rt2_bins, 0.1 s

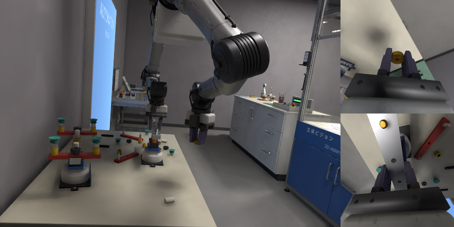R 50 -61 163, 0 5 -100, 100 0 0, 32. L -90 200 189, 0 0 -100, -71 71 0, 25. Base. Camera 134 1086 439, -13 -98 -18, -99 11 10

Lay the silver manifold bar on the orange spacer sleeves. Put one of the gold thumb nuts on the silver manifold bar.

0 128 128 127 128 128 128 251 128 128 128 128 128 128 251 128 128 128
